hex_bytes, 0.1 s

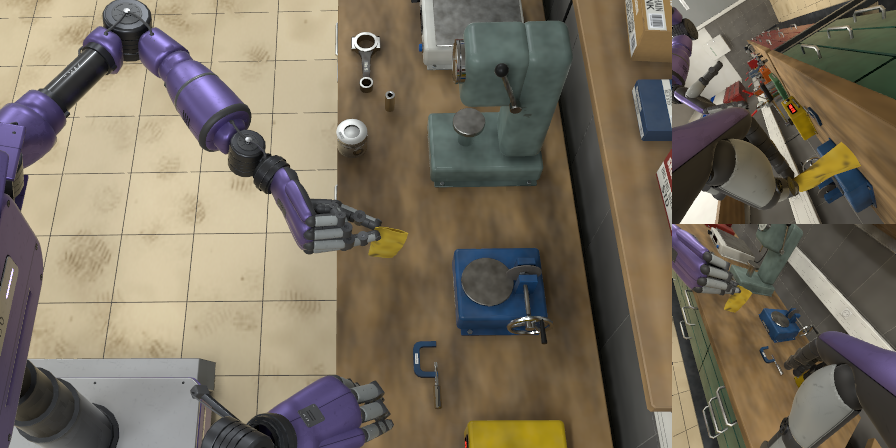R -84 1486 353, 1 100 0, 82 0 57, 168, tips 26 -19 216, 37 183 218, 7 183 219, -22 184 213, -49 181 180. L 18 1567 812, 99 14 -6, 7 -2 100, 0, tips 26 -66 219, 29 -92 220, 11 -79 110, -18 -75 98, -39 -74 89. Camera 1728, -3 88 47, 100 4 0

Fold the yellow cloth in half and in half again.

8008008008008008000008008008008008008008008008008008008008008008007FE8328327F67DC7EFFFF800800800800800800800800800800800800800800800
